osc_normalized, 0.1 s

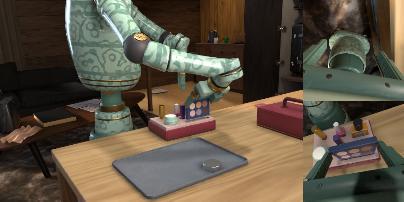R 372 -340 122, -32 69 -65, 91 41 -1, 99. L 347 23 114, 0 0 -100, 0 -100 0, 110. Base. Camera 185 -1395 394, 1 97 -24, 100 -2 -5

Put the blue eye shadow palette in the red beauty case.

[0.002, 0.005, -0.015, -0.013, 0.042, 0.005, -0.62, 0.000, 0.000, 0.000, 0.000, 0.000, 0.000, -1.00, 0.000, 0.000, 0.000]
